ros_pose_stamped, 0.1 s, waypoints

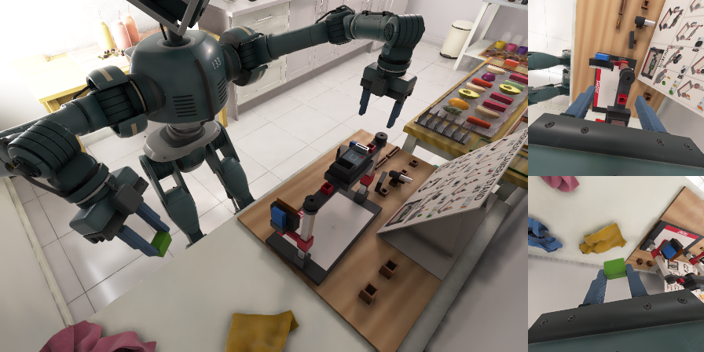R 476 -333 1114, 40 29 -87, -58 81 0, 34. L 529 265 1117, 1 0 -100, 100 2 1, 71. Base. Camera 803 -380 1544, -52 47 -71, 67 74 0
right_pose: {position: {x: 0.4765, y: -0.3333, z: 1.1141}, orientation: {x: -0.296, y: 0.920, z: 0.079, w: 0.245}}
right_gripper: {position: 0.0343}
left_pose: {position: {x: 0.5288, y: 0.2651, z: 1.1170}, orientation: {x: 0.699, y: 0.715, z: 0.002, w: 0.004}}
left_gripper: {position: 0.0709}
base: {forward: 0.0000, left: 0.0000, turn_left: 0.000}

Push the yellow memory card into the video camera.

right_pose: {position: {x: 0.4757, y: -0.3330, z: 1.1145}, orientation: {x: -0.296, y: 0.920, z: 0.079, w: 0.245}}
right_gripper: {position: 0.0256}
left_pose: {position: {x: 0.5121, y: 0.3483, z: 1.0408}, orientation: {x: 0.679, y: 0.734, z: 0.006, w: 0.008}}
